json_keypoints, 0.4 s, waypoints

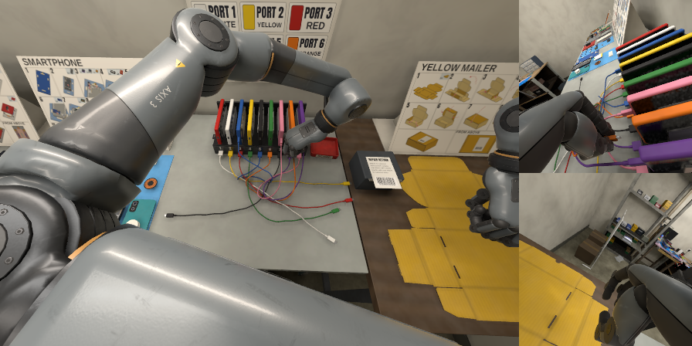R 384 -377 174, 3 -9 -100, -98 -20 -1, 8, tips 18 29 108, 25 64 109, 6 44 75, -13 40 67. L 524 43 91, 11 5 -99, 59 -81 2, 0, tips 12 -35 124, 24 -49 124, 6 -49 124, -14 -43 56. Base. Head 18 58. Camera 116 21 577, 51 17 -84, 31 -95 0
{"right": {"points": [380.7, -366.0, 293.8, 397.6, -373.9, 174.5, 369.8, -379.6, 174.3], "thumb": [17.5, 28.9, 107.7], "index": [25.5, 63.7, 109.3], "middle": [5.6, 43.9, 74.7], "ring": [-13.1, 40.1, 66.6]}, "left": {"points": [510.8, 36.9, 209.9, 530.2, 35.4, 91.1, 518.4, 51.5, 90.7], "thumb": [12.4, -34.8, 124.1], "index": [23.6, -48.6, 124.2], "middle": [5.6, -49.3, 124.3], "ring": [-13.6, -42.8, 56.0]}, "base": [0.0, 0.0, 0.000], "head": [0.318, 1.005]}

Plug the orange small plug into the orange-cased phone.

{"right": {"points": [381.1, -366.4, 293.6, 398.0, -374.3, 174.3, 370.1, -380.0, 174.1], "thumb": [17.6, 29.0, 107.6], "index": [25.9, 63.7, 109.3], "middle": [5.6, 44.3, 75.1], "ring": [-13.4, 40.0, 64.9]}, "left": {"points": [519.7, 42.5, 210.6, 538.4, 38.0, 91.7, 525.9, 54.1, 90.9], "thumb": [19.5, -63.4, 113.4], "index": [22.7, -34.7, 117.6], "middle": [5.6, -37.7, 117.5], "ring": [-13.5, -42.8, 56.0]}, "base": [-0.2, 0.0, 0.000], "head": [0.319, 1.005]}
